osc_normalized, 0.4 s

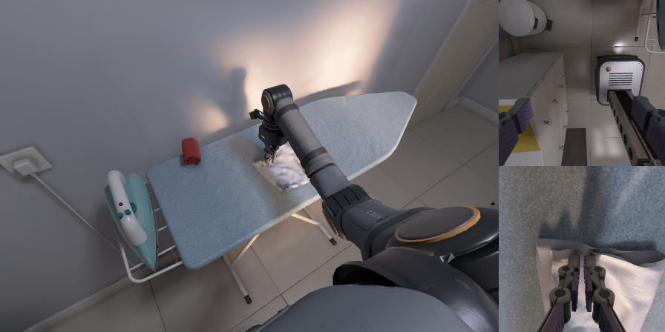R 536 -377 899, 0 0 -100, 11 -99 0, 4. L 402 337 1197, 0 0 -100, 0 -100 0, 106. Camera 119 -40 1501, 54 -33 -77, -52 -85 0

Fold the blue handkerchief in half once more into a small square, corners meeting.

[-0.001, 0.017, 0.031, 0.000, 0.000, 0.000, 0.86, 0.000, 0.000, 0.000, 0.000, 0.000, 0.000, -1.00]
